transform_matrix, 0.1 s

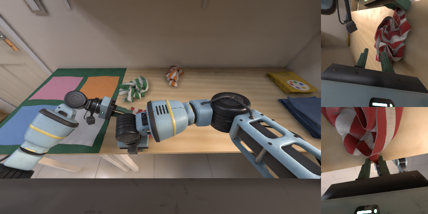R 347 104 794, 0 0 -100, 2 -100 0, 25. L 480 155 878, 0 -87 -49, -1 49 -87, 36. Base. Head 0 52. Camera 189 0 1305, 62 0 -78, 0 -100 0
right matrix: 1.000 0.021 0.001 0.347 0.021 -1.000 0.004 0.104 0.001 -0.004 -1.000 0.794; gripper: 0.025
left matrix: -1.000 -0.009 -0.001 0.480 -0.003 0.495 -0.869 0.155 0.008 -0.869 -0.495 0.878; gripper: 0.036
base: 0.000 0.000 0.000
head: 0.000 0.899

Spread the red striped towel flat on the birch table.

right matrix: 1.000 0.021 0.001 0.348 0.021 -1.000 0.004 0.104 0.001 -0.004 -1.000 0.794; gripper: 0.017
left matrix: -1.000 -0.008 -0.002 0.481 -0.002 0.494 -0.869 0.173 0.008 -0.869 -0.494 0.895
